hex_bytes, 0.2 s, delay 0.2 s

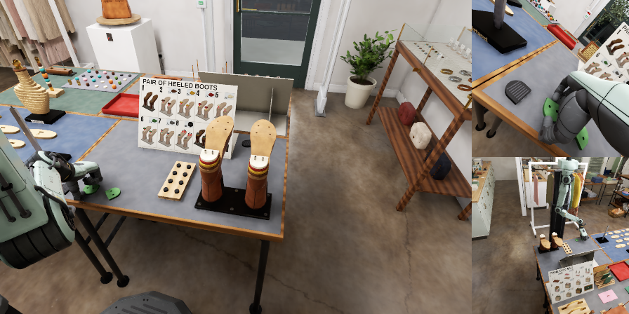R -537 712 641, 0 100 0, 11 0 99, 25, tips 22 26 129, 22 86 130, 8 53 82, -13 49 73. Base. Camera 714, 0 65 76, 100 -1 0

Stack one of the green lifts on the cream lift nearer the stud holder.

7F48007EB800800800EA37F380D8008008008007FD8017ED8008037E8800800800
